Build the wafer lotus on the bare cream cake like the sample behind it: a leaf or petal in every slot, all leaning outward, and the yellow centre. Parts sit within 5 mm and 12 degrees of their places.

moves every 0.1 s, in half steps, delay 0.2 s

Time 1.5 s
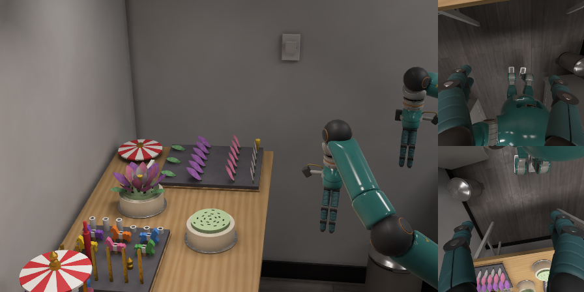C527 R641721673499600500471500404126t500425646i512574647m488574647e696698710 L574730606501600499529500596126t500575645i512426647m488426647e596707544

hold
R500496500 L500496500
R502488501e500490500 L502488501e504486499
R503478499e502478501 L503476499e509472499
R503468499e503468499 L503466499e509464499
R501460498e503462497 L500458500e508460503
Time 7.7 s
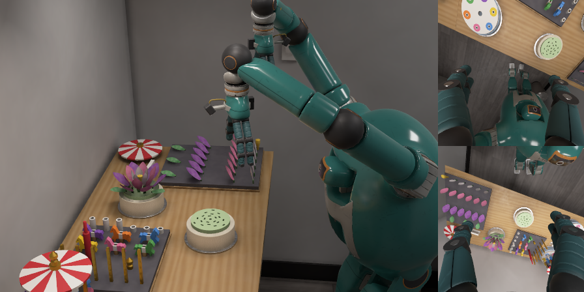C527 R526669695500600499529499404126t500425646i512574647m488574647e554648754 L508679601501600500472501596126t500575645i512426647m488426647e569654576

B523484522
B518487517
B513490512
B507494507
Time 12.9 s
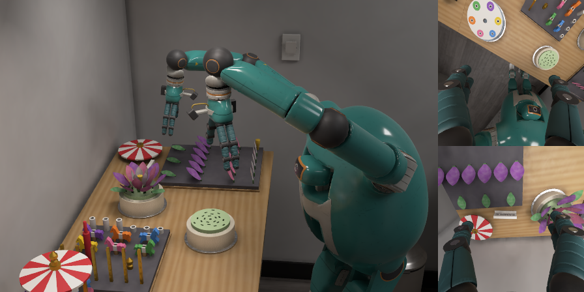C527 R455729751486599501488499401126t500425646i512574647m488574647e524690788 L500678597501600500464501593126t500575645i512426647m488426647e563654578

hold
hold
hold
hold
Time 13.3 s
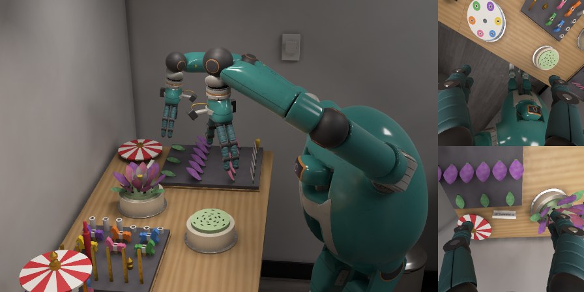C527 R454729751486599502488500401126t500425646i512574647m488574647e524691788 L500678597501600500464501593126t500575645i512426647m488426647e562654578

R498478499t500506500i500494500m500494500 L508500477e517496487
R494464500500498500500t500512500i500488500m500488500 L518500453e529488476
R488506498t500511500i500489500m500489500 L527498433e545484469
R485566501t500509499i500490499m500490499 L532502420e550482466
R490600503501500498500t500507500i500489500m500489500 L532500418e545490467
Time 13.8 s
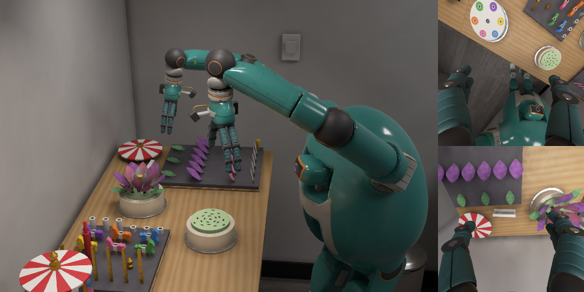C527 R453725751486599501489500401114t500434646i512565647m488565647e522691787 L502678591501600500464501593126t500575645i512426647m488426647e568652573

R497608503t500506500i500489500m500489500 L532498418e542492470
R500606500t500506500i500488500m500488500 L533500416e536498474
R501594498t500507500i500489500m500489500 L533498416e532502473
R502576501t500507500i500489500m500489500 L533504416
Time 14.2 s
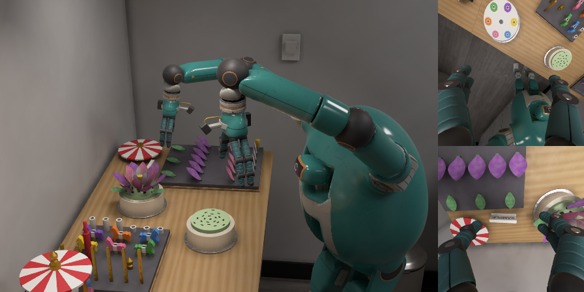C527 R452747751487599502489500401092t500443646i512552647m488552647e523695789 L510678572501600500464500593126t500575645i512426647m488426647e578650567

R497540501t500508500i500488500m500488500 L534494419
R502526501t500509500i500488500m500488500 L532504418e522502484
Rt500509500i500495500m500495500 L529502421
Rt500509500i500495500m500495500 L523498440498500499500
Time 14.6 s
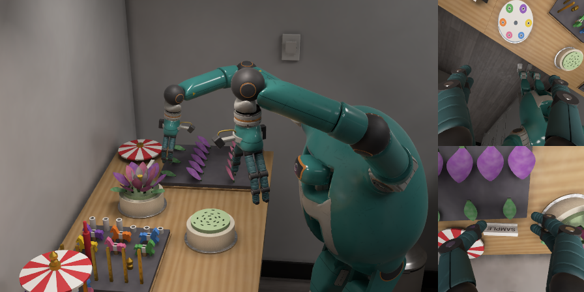C527 R452761751487599501489500401069t500452646i512538647m488538647e523699789 L517679554501600501464500593126t500575645i512426647m488426647e584652561

Rt500510500 L517500457
Rt500503499i500496499m500496499 L510500478
Rt500513497i500488497m500488497
Rt500502500i500499500m500499500
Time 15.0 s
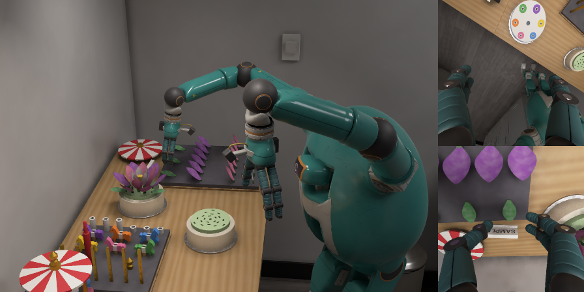C527 R452761751487599501489500401052t500463646i512532647m488532647e523699789 L522678542501600500464500593126t500575645i512426647m488426647e586653559

Rt500511498i500494499m500494499
R500504500t500499501i500505501m500505501
R497518503
R492536506499500502500
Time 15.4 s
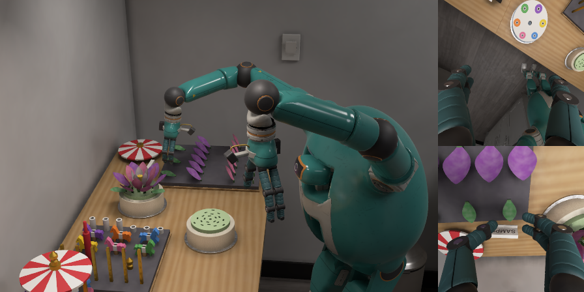C527 R452761751487599501489500401037t500471644i512526646m488526646e523699789 L522679542501600500464501593126t500575645i512426647m488426647e586653559

R489544507
R489544507499500502500
R490542505
R493540502
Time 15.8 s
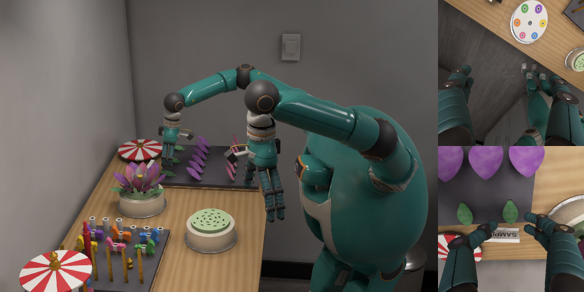C527 R450769752486599501489499401045t500468645i512530646m488530646e522702789 L522679542501600500464501593126t500575645i512426647m488426647e586653559

R496532501
R498522499
R498512499
hold
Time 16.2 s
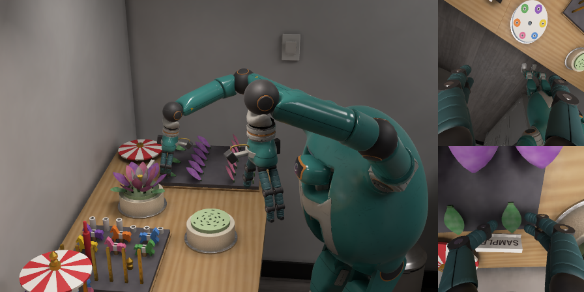C527 R448777753485599501489499401045t500468645i512530646m488530646e521706788 L522678542501600500464501593126t500575645i512426647m488426647e586653559

hold
hold
R500498500t500505500i500496500m500496500
hold
Rt500505500i500496500m500496500
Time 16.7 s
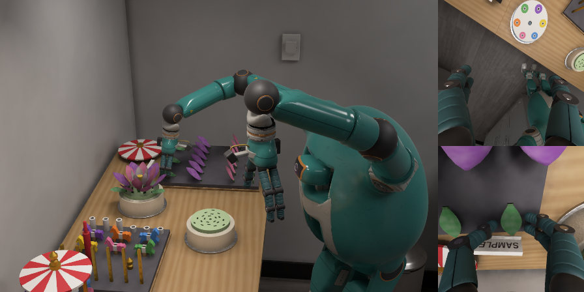C527 R448778753485599501489499401043t500469645i512530646m488530646e521706788 L522678542501600500464501593126t500575645i512426647m488426647e586653559

Rt500505500i500496500m500496500
Rt500505500i500496500m500496500
Rt500505500i500496500m500496500
Rt500499500i500501500m500496500
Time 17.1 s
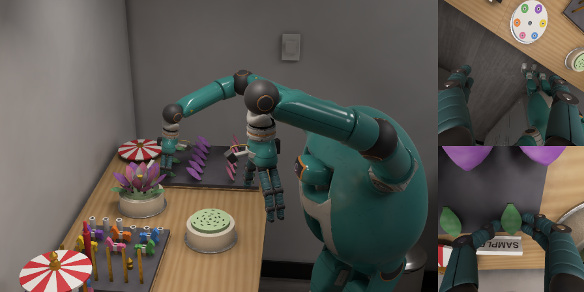C527 R448778753485599501489499401032t500476645i512525646m488525646e521706788 L522678542501600500464501593126t500575645i512426647m488426647e586653559

Rt500499500m500496500
Rm500496500
Rt500504499i500498500m500501500
Rt500505499i500497500m500500499
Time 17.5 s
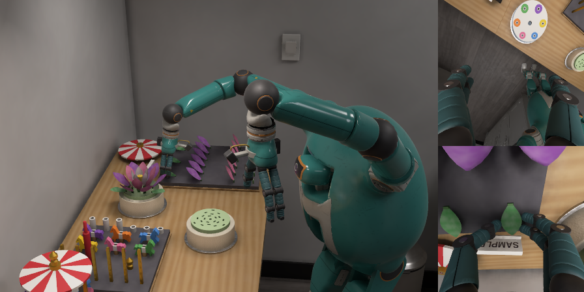C527 R448778753485599501489499401031t500475646i512526646m488521646e521706788 L522678542501600500464501593126t500575645i512426647m488426647e586653559

hold
Rm500498499
Rm500497500
Ri500497499
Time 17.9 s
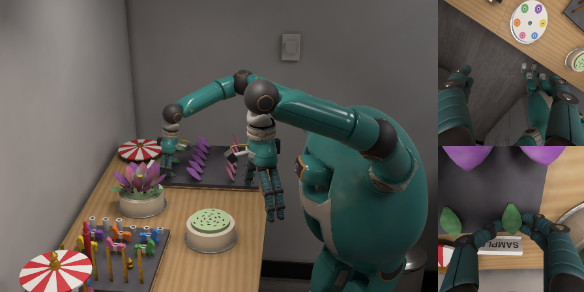C527 R448778753485599501489499401029t500478645i512525647m488522646e521706788 L522678542501600500464501593126t500575645i512426647m488426647e586653559

R500498500
R500492500
R498484499
R498478499t500503499
R500474500m500497499
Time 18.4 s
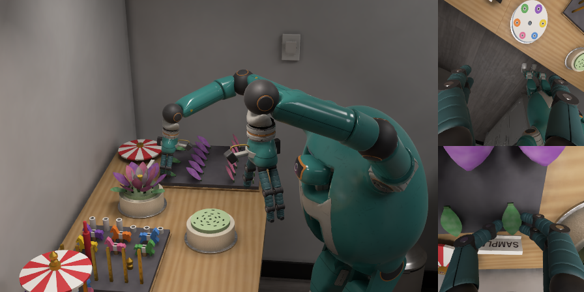C527 R448776753485599501489499401028t500478645i512524646m488521646e521705788 L522678542501600500464501593126t500575645i512426647m488426647e586653559

R500456500t500504499
R500434500
R502408494
R504394482500498500500i500497499
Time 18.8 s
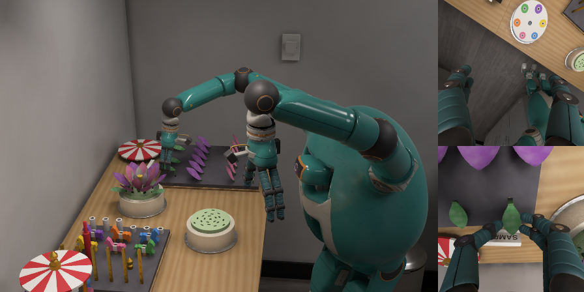C527 R448766753485599501489499401027t500478645i512524646m488521646e521701789 L522678542501600500464501593126t500575645i512426647m488426647e586653559

R511404451498492499500
R518428415496488499500m500497499e477490480
R524460392496486499500i500497500 L498500499
R528482383496484499500
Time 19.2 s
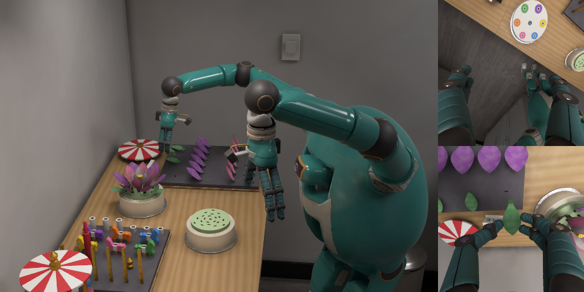C527 R450747745485599499493498400026t500479645i512523646m488521646e519697786 L522678542501600500464501593126t500575645i512426647m488426647e586653559

R529494379494484498500
R530500377494484500500
R527502378496484501500
R528502376496482501500
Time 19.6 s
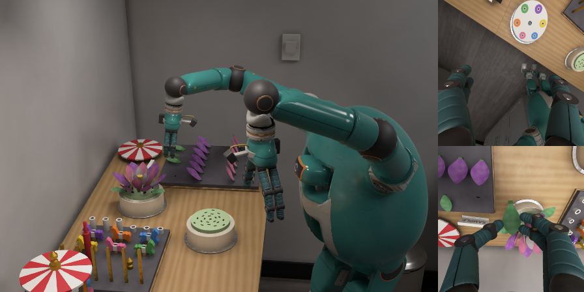C527 R456743719486599494505495400026t500479645i512523646m488520646e509701777 L522678542501600500464501593126t500575645i512426647m488426647e585653559

R529500379494482500500t500504499
R529500379494484500500
R529500379494484500500m500497499
R529502379494484500500i500497499
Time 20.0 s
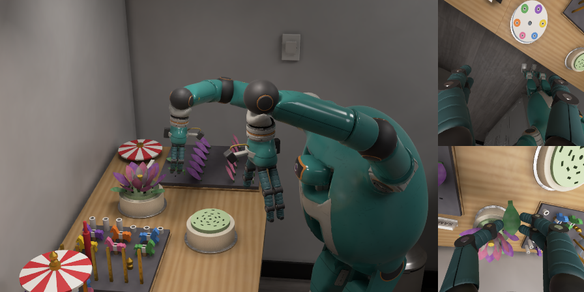C527 R463743691487599489518491402025t500479645i512522646m488520646e498706761 L522678542501600500464501593126t500575645i512426647m488426647e586653559

R529506379495484502500
R528514383495484502500
R524538400495486502500
R518562428496490501500
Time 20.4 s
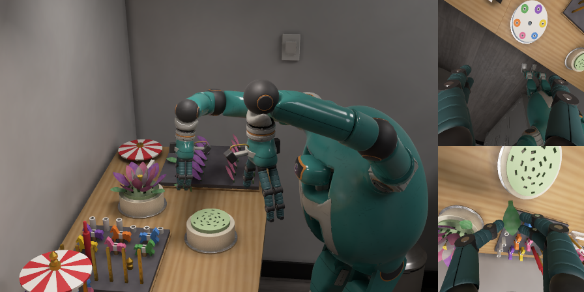C527 R469744664488598484530488405025t500479645i512522646m488520646e491709741 L522678542501600500464501593126t500575645i512426647m488426647e586653559

R510564463497494501500
R504550489e503520499
R500528500
R499508502
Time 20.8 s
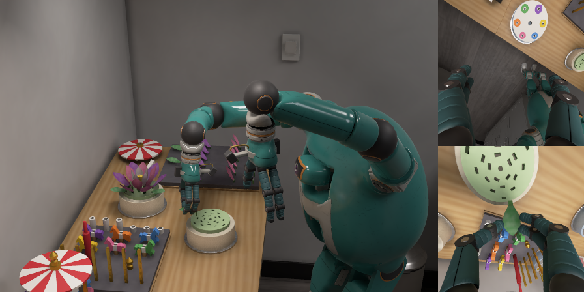C527 R473756651488598481536486408024t500480645i512522646m488520646e491716734 L522678542501600500464501593126t500575645i512426647m488426647e586653559

hold
hold
R495500513498502499500
R491500526497504501500
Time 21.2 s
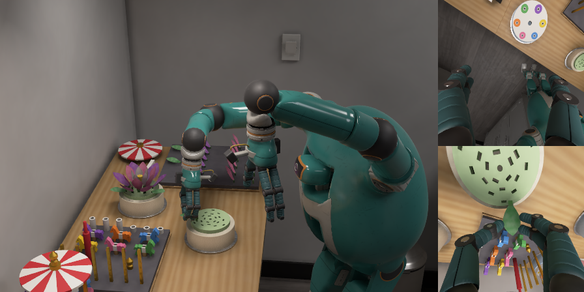C527 R473758651488597481536486408024t500480645i512522646m488520646e491716734 L522678542501600500464501593126t500575645i512426647m488426647e586653559

R488502530497504501500
R489500526496504501500
R495500515
R498500506500500500500
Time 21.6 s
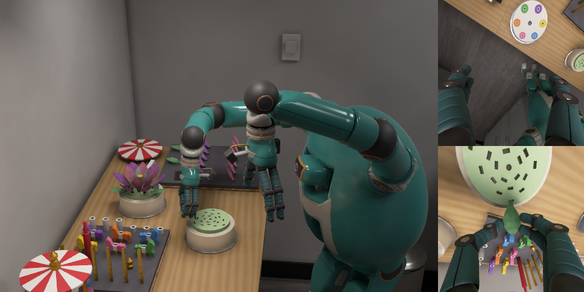C527 R471759656487597479534485407024t500480645i512522646m488520646e492716741 L522678542501600500464501593126t500575645i512426647m488426647e586653559

hold
hold
R501504492498498499500
R503506484496496499500
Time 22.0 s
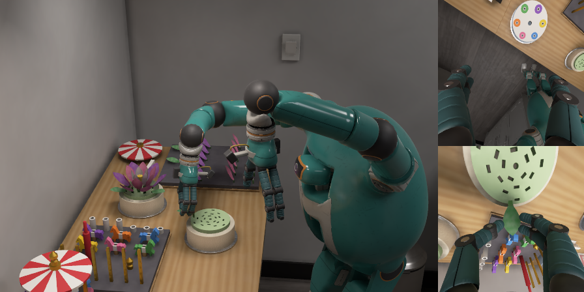C527 R470759657487597479533484407024t500480645i512522646m488520646e492716741 L522678542501600500464501593126t500575645i512426647m488426647e586653559

R505508480496494499500
R502508482496494501500
R501508490
R501508498
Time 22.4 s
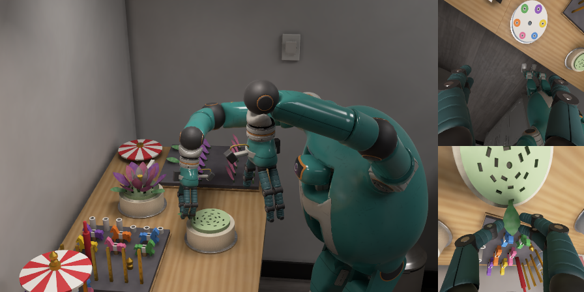C527 R471760653488596475537481409024t500480645i512522646m488520646e492718740 L522678542501600500464501593126t500575645i512426647m488426647e586653559

R499506502502500501500
R499506502504500501500
R501504498506500502500
R501502498508500503500
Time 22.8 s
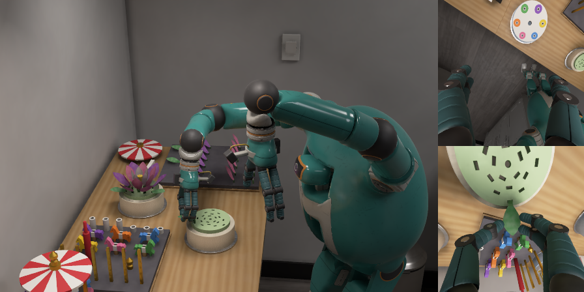C527 R471762653488596476537482409024t500480645i512522646m488520646e492719739 L522678542501600500464501593126t500575645i512426647m488426647e586653559

R501502498509500503500
R501504496509500503500
R501502496508500503500
hold
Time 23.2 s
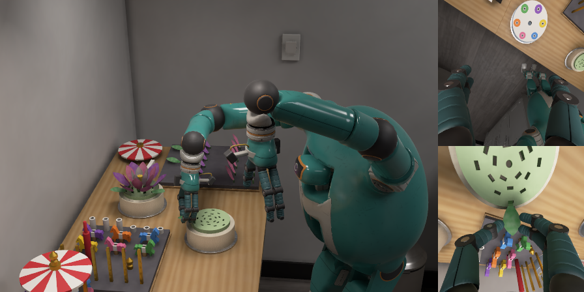C527 R471762653486597482538489408024t500480645i512522646m488520646e491718735 L522678542501600500464501593126t500575645i512426647m488426647e586653559

hold
hold
R500504500502500501500
R501506498505500504500
R501508496505500504500
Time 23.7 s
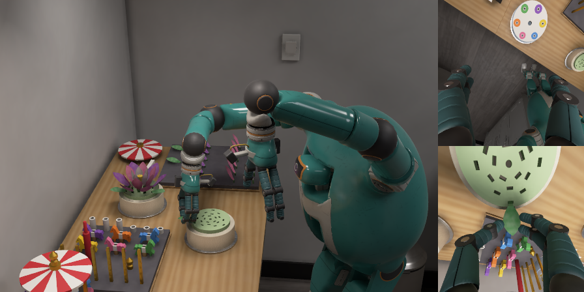C527 R471763653485598484538491408024t500480645i512522646m488520646e491717734 L522678542501600500464501593126t500575645i512426647m488426647e586653559

R503508499504500501500
R500508500
R500506500
hold
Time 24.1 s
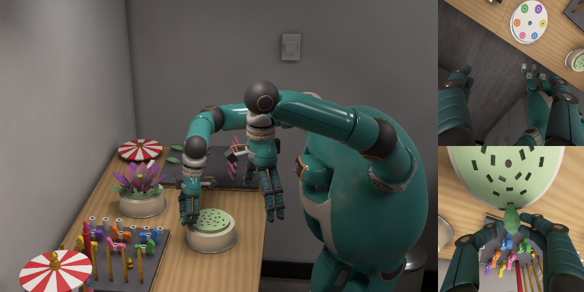C527 R471764652483598487538495408024t500480645i512522646m488520646e491718733 L522678542501600500464501593126t500575645i512426647m488426647e586653559

hold
hold
Rt500501500i500498500m500499500
Rt500499500i500500501m500499500
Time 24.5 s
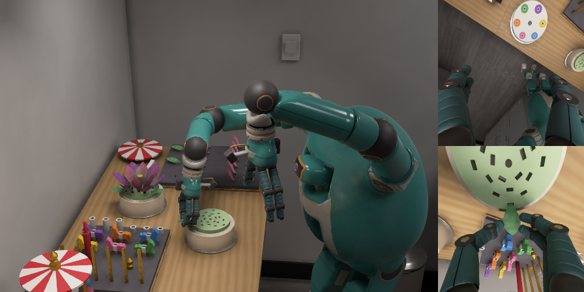C527 R471765652483598487538495408024t500480645i512522646m488520646e491718733 L522678542501600500464501593126t500575645i512426647m488426647e586653559

Rt500498500i500502500m500502500
Rt500497500i500503500m500503500
Rt500496500i500504500m500505500
Rt500492500i500508500m500508500
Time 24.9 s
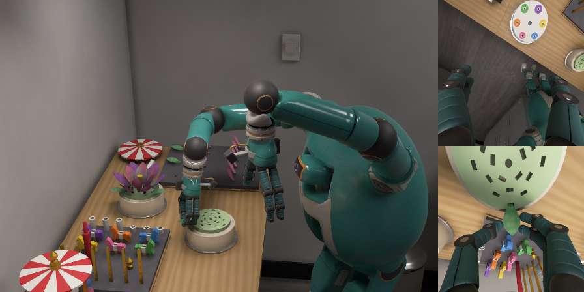C527 R471765652483598487538495408028t500477645i512523646m488521646e491718733 L522678542501600500464501593126t500575645i512426647m488426647e586653559

Rt500492500i500506500
Rm500505500
hold
hold
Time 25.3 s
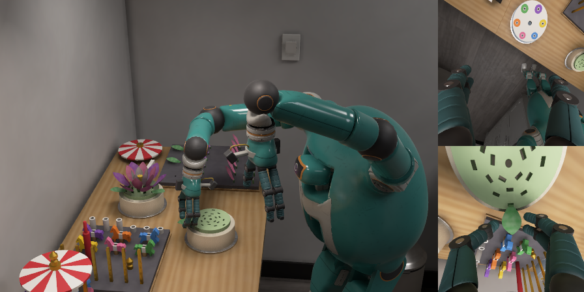C527 R471765652483598487538495408043t500469645i512530646m488529646e491718733 L522678542501600500464501593126t500575645i512426647m488426647e586653559

R500494500m500501500
R502480501
R504462501
R504444501
R500430519500502500500
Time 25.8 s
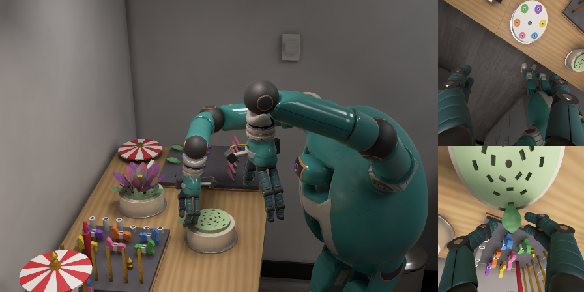C527 R472762653483598488538495408045t500468645i512530646m488530646e491716733 L522678542501600500464501593126t500575645i512426647m488426647e586653559

R494424549501506498500
R489440583501510498500
R483472611501512496500
R481494624503514497500
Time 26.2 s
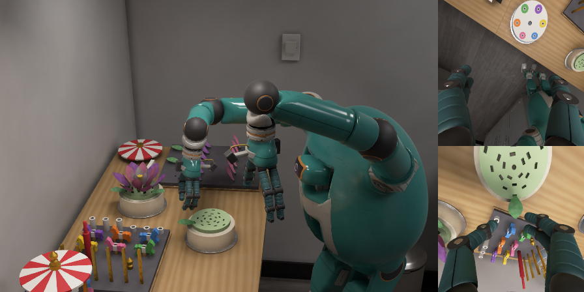C527 R471747660483598488535494406045t500468645i512530646m488530646e492708741 L522678541501600500464501593126t500575645i512426647m488426647e586653559

R479502628503514499500
R479504628501514498500
R479504628501514496500
R480504626503514497500
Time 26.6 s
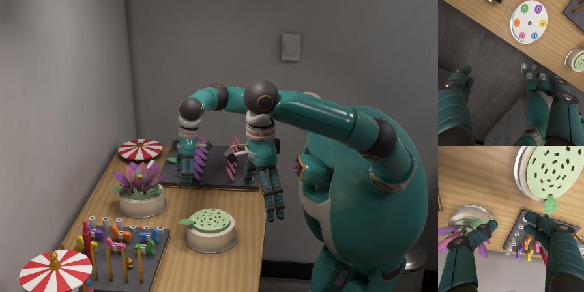C527 R467745688484598491525495403045t500468645i512530646m488530646e500706765 L522678542501600500464501593126t500575645i512426647m488426647e586653559

R480504626503516499500
R482504627503516499500
R481504629503516499500
R479504628501514498500
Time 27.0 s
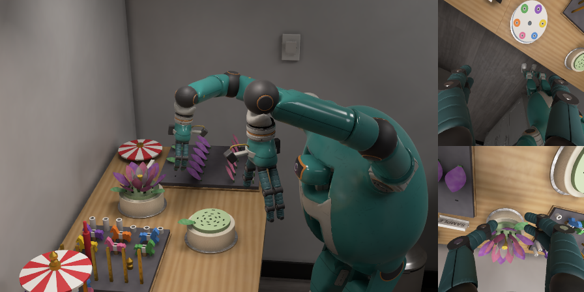C527 R462746716484599494513496401045t500468645i512530646m488530646e515700782 L522678542501600500464501593126t500575645i512426647m488426647e586653559

R479504628501514498500
R480504626503514499500
R482506627503516499500
R481520624503516499500
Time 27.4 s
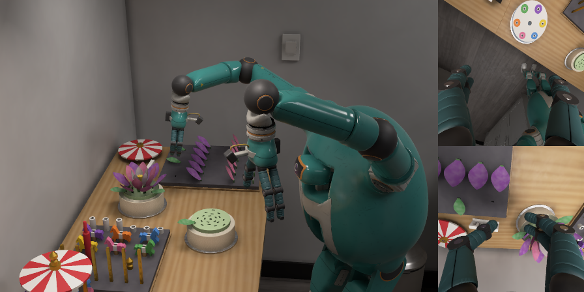C527 R458747745485599497502497400045t500468645i512530646m488530646e528691791 L522678542501600500464501593126t500575645i512426647m488426647e586653559

R482540621503514499500
R485562600502510501500
R490584566502508501500
R496588537
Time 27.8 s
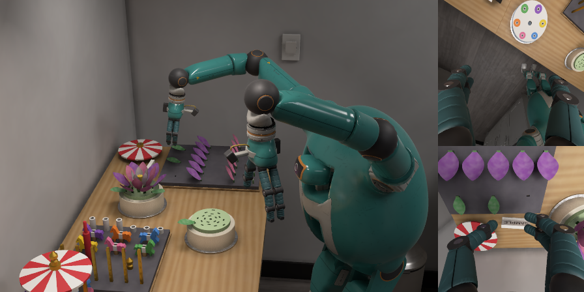C527 R453755774486599500491498400045t500468645i512530646m488530646e533689794 L522678542501600500464501593126t500575645i512426647m488426647e586653559

R497570514
R499542504
R501518498
hold
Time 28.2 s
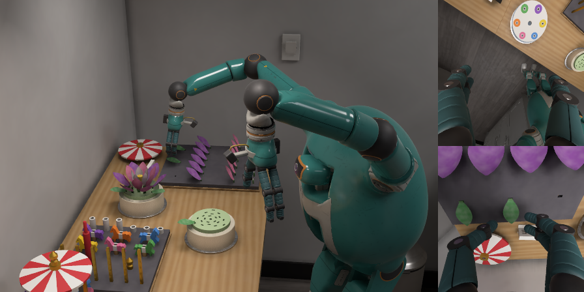C527 R452770779486599500489499401045t500468645i512530646m488530646e531694794 L522678542501600500464501593126t500575645i512426647m488426647e586653559

hold
hold
R498516499502500501500e492504497
R494534500e489512496
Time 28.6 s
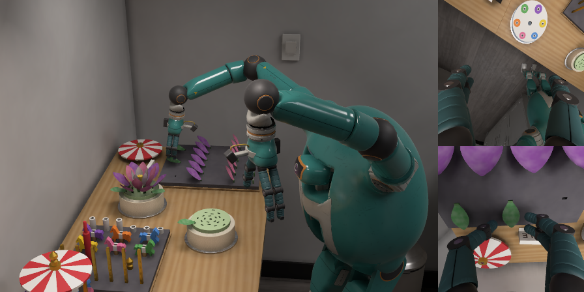C527 R452771779486599501489499401045t500468645i512530646m488530646e531694794 L522678542501600500464501593126t500575645i512426647m488426647e586653559

R494534500
R496522501
hold
hold
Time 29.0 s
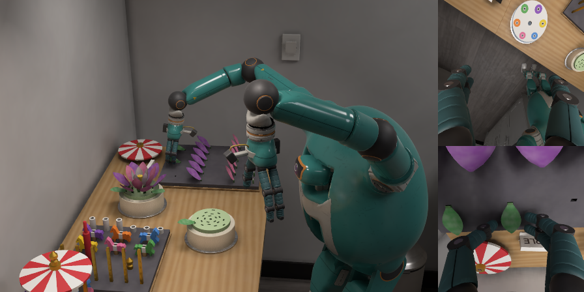C527 R451777779485599501489500401045t500468645i512530646m488530646e529696793 L522678542501600500464501593126t500575645i512426647m488426647e586653559

R500500500
hold
Rt500504500i500496500m500497500
R501502498
Rt500504500i500495500m500496500
Rt500504500i500495500m500496501
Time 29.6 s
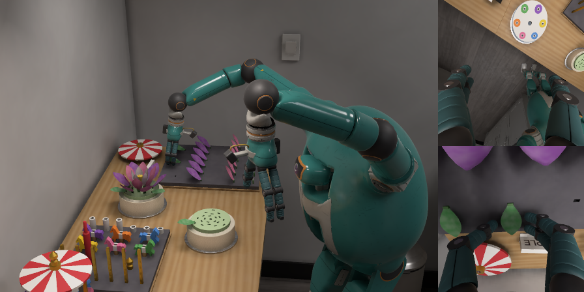C527 R451778779485599501489500401042t500470645i512529646m488529646e529697793 L522678542501600500464501593126t500575645i512426647m488426647e586653559

Rt500504500
Rt500504500i500496500m500496500
Rt500504500i500496500m500495500
Rt500499500i500501500m500495500
